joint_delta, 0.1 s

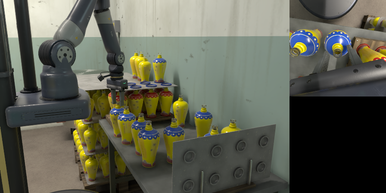R joints -26 42 119 -1 18 1, 336 135 180, 2 0 -100, -43 90 0, 48. Torso joints 472. Base. Camera 25 -1059 504, 35 91 -23, 93 -36 -1

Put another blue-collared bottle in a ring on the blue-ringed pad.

R499506501500493501500 B500500500
